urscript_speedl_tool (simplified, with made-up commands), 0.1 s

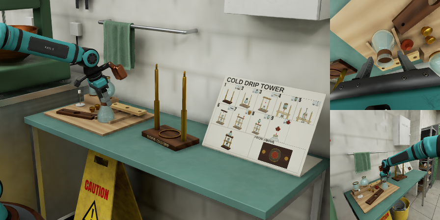R -273 581 1904, 28 94 19, -55 0 84, 68. Camera 1466, 0 31 95, 100 0 0

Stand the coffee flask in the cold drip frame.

speedl(in_tool([0.000, 0.001, 0.000, 0.05, 0.03, 0.03]), a=5)
rq_move(190)
